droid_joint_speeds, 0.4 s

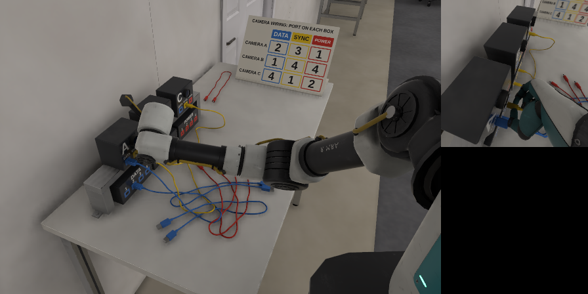R joints 18 38 77 8 -83 122, 493 -592 117, 53 3 -85, -43 -85 -30, 1, tips 17 34 106, 19 57 108, 6 44 66, -10 42 59, -21 40 53. Torso joints 452. Base. Camera 294 130 722, -2 -79 -62, -100 3 1

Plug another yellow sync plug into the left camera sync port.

[0.07, -0.03, -0.09, -0.03, 0.03, -0.04, 1.00, 0.004, 0.025, -0.016, 0.006, -0.023, -0.017, 0.000, 0.003, -0.006, 0.000, 0.004, -0.004, -0.001, 0.003, -0.006, 0.000, 0.000, 0.000, 0.000]
